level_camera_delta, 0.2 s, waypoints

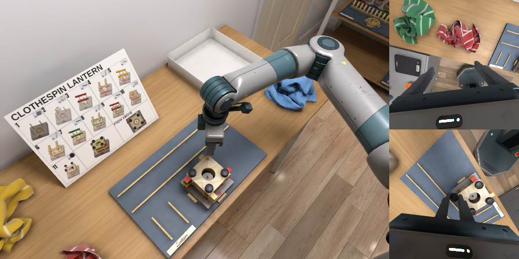R 70 759 439, 0 100 0, -1 0 -100, 25. L -271 594 -49, 0 100 0, 37 0 93, 128. Base. Camera 898, 2 83 56, 100 -3 0

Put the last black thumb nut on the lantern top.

R494500475499470499475 L500501500 B500500500
